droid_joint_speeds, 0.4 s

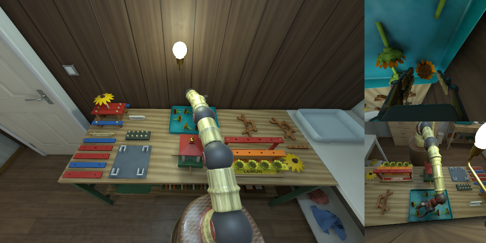R joints 14 68 16 33 -42 61 -71, 834 -368 60, -1 -60 -80, 97 -18 13, 67. Torso joints 236. Base. Camera 56 160 926, 62 -24 -75, -35 -94 0

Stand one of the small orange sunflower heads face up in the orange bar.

[0.03, 0.10, -0.04, -0.07, 0.00, -0.02, -0.02, 0.49, 0.000, 0.000, 0.000, 0.000]
